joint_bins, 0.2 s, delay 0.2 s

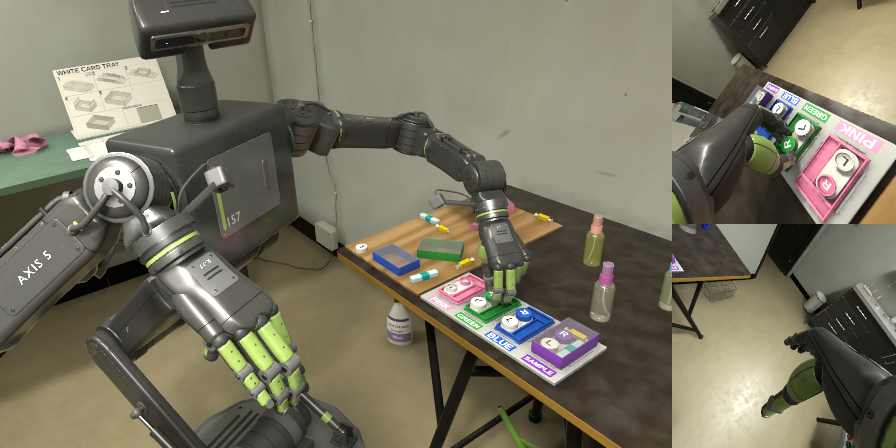R joints 46 75 -12 131 77 -98 43, 380 -328 249, 0 0 -100, 100 0 0, 96, tips 15 -12 123, 21 106 124, 4 106 125, -13 107 122, -28 104 102. L joints 58 62 -67 105 80 -52 -9, 477 225 33, -1 1 -100, -67 75 1, 21, tips 16 -29 124, 24 -67 126, 6 -63 125, -9 -41 57, -21 -41 53. Torso joints 301. Base. Camera 709 -627 620, -51 74 -44, 84 53 -8

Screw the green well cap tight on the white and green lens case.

128 128 128 128 128 128 128 255 128 128 128 128 128 128 128 128 128 128 128 128 128 128 128 128 128 128 128 128 128 128 14 128 128 128 128 130 127 128 127 129 128 128 128 128 128 128 128 128 128 128
